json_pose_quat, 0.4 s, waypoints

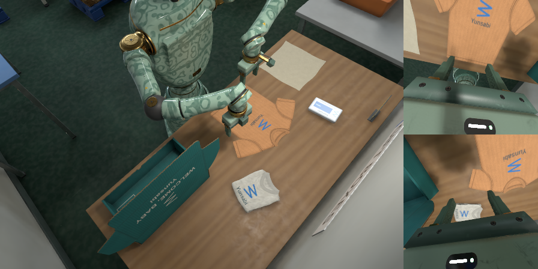R 566 -168 208, 0 0 -100, 11 99 0, 74. L 450 48 227, 0 0 -100, 0 -100 0, 72. Base. Camera 898 -588 1128, -39 29 -87, 71 70 -9
{"right": {"position": [0.566, -0.168, 0.208], "rotation": [0.001, 0.054, 0.999, -0.001], "gripper": 0.074}, "left": {"position": [0.450, 0.048, 0.227], "rotation": [0.002, -1.000, -0.002, -0.002], "gripper": 0.072}, "base": [0.000, 0.000, 0.000]}

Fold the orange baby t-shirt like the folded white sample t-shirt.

{"right": {"position": [0.580, -0.168, 0.168], "rotation": [0.002, 0.033, 0.999, -0.001], "gripper": 0.057}, "left": {"position": [0.407, 0.005, 0.177], "rotation": [0.000, -1.000, -0.001, 0.000], "gripper": 0.054}}
